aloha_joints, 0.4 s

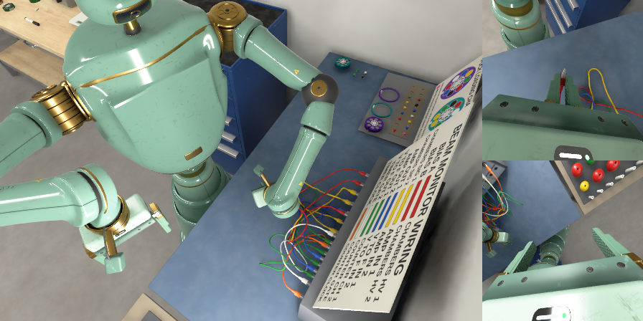R joints 120 48 -100 109 -109 115 -159, 419 -223 405, 0 0 -100, 0 -100 0, 110. L joints 82 19 -119 82 147 -102 75, 320 139 97, -64 15 -75, 23 97 0, 11. Torso joints 429. Base. Camera 749 -115 993, -52 23 -82, 55 83 -11
[1.431, 0.328, -2.075, 1.424, 2.563, -1.775, 1.305, 0.10, 2.087, 0.845, -1.751, 1.897, -1.896, 2.000, -2.769, 1.00, 0.429, 0.000, 0.000, 0.000]

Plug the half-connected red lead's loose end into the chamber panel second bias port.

[1.476, 0.233, -2.094, 1.370, 2.575, -1.963, 1.181, 0.00, 2.087, 0.845, -1.751, 1.897, -1.895, 2.000, -2.768, 1.00, 0.429, 0.000, 0.000, 0.000]
